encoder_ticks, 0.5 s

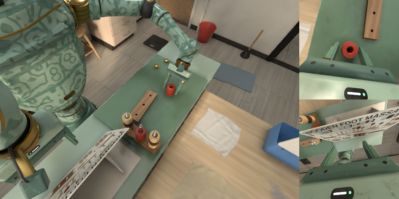R joints 134 35 -109 93 -97 113 -163, 476 -181 1191, 0 0 -100, 0 -100 0, 80. L joints 82 60 -89 78 142 -81 121, 514 326 929, 1 -55 -83, -100 -1 0, 59. Torso joints 339. Base. Camera 678 -137 1552, -29 47 -84, 82 58 4
3570,2446,809,3109,942,3331,191,80,2979,2734,1033,2930,3669,1128,3426,59,339,0,0,2048

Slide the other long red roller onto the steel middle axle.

3570,2446,809,3109,942,3331,191,80,2980,2734,1034,2929,3671,1124,3426,34,339,0,0,2048
